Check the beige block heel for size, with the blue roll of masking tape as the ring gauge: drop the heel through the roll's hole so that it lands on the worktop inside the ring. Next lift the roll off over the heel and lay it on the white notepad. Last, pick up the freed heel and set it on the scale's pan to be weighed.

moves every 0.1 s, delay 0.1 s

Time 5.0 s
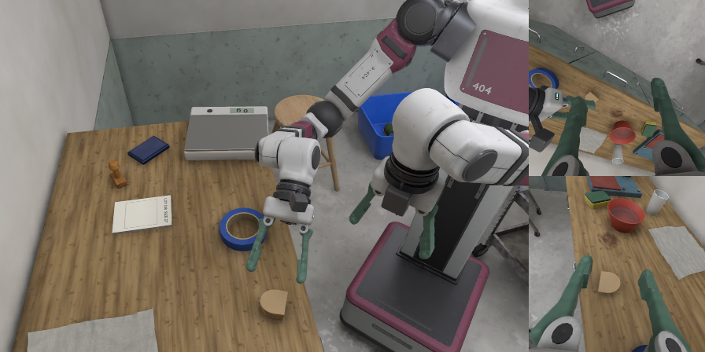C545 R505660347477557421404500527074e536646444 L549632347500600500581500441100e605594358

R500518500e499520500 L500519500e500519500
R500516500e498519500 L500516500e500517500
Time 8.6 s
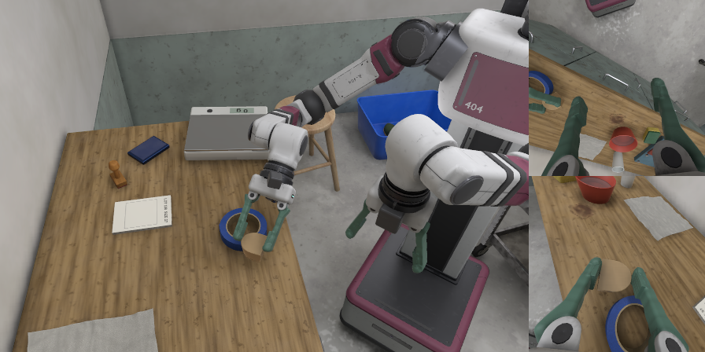C545 R493668374463558427411500545048e530653466 L549640347500600500581500441100e605604358

R482501546500508500500
R486504536500506501500
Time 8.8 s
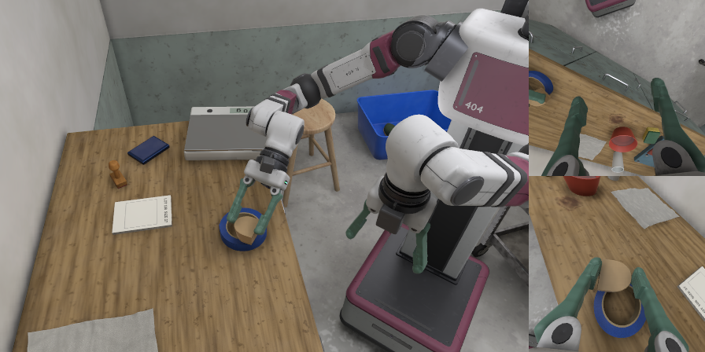C545 R489668384459558430414500551048e528648477 L549640347500600500581500441100e605604358

R490506525500503501500
R495505512
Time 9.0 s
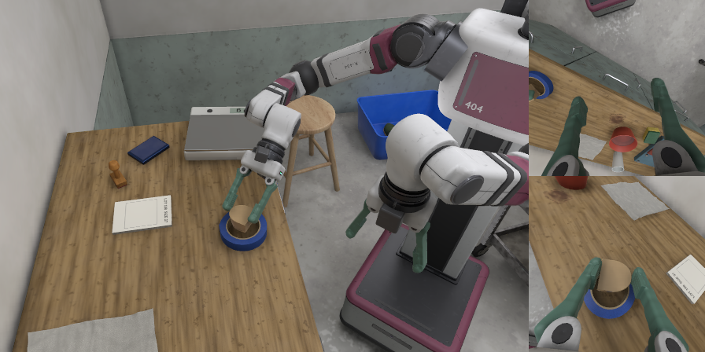C545 R487669392456557431416500554048e528644485 L549640347500600500581500441100e605604358

R499502503500501500500
R500500500
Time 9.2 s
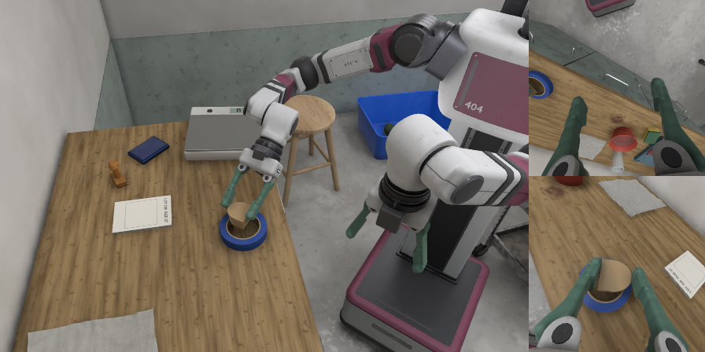C545 R486670394455557431416500555048e529642488 L549640347500600500581500441100e605604358

L500500500
hold
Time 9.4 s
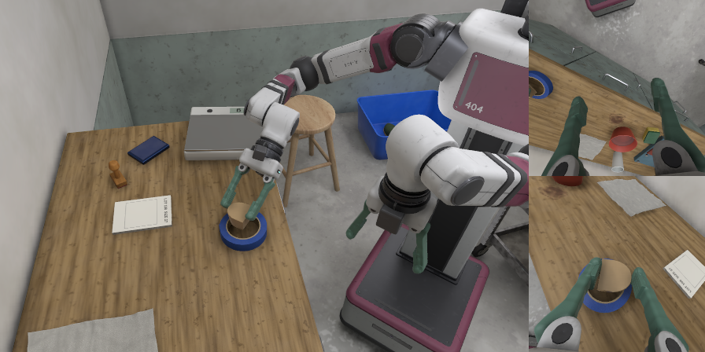C545 R486670394455557432417500555048e529642488 L549640347500600500581500441100e605604358

hold
R501507499
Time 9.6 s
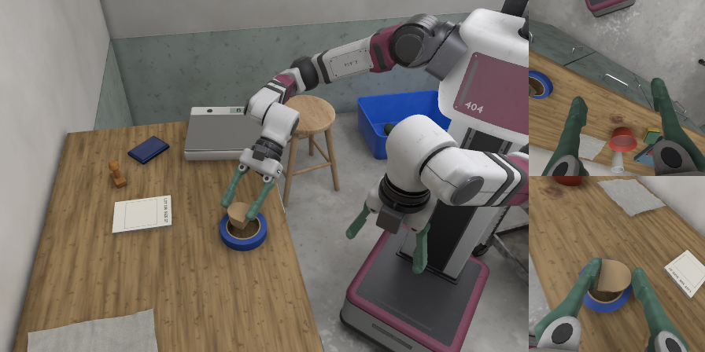C545 R486670394455557432417500555048e529642488 L549640347500600500581500441100e605604358

R501514499
R500514500
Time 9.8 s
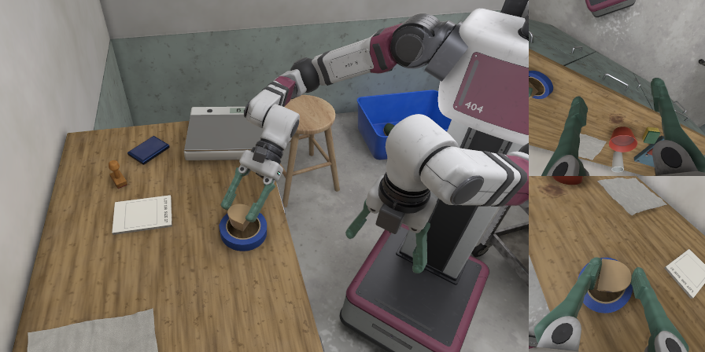C545 R486672393455557432417500555048e529643488 L549640347500600500581500441100e605604358

R500511501
R501509500
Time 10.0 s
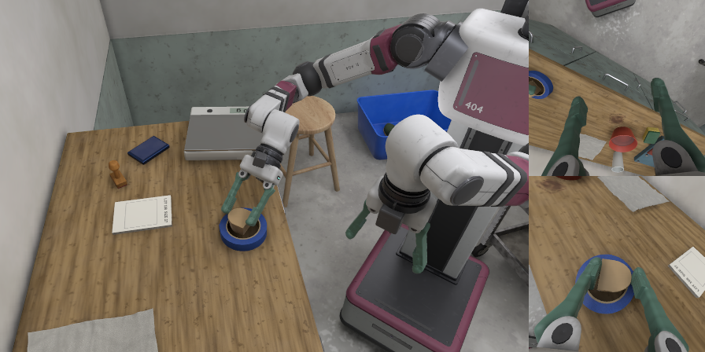C545 R486675394455557432417500555048e531646488 L549640347500600500581500441100e605604358

R501508500500500500519
R500505500
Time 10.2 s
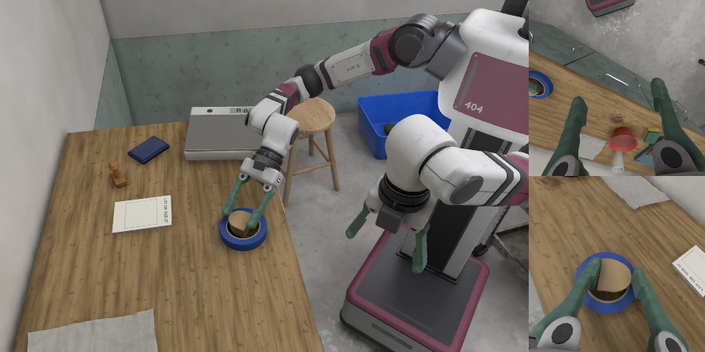C545 R486677393455557432417500555048e532647487 L549640347500600500581500441100e605604358

hold
hold
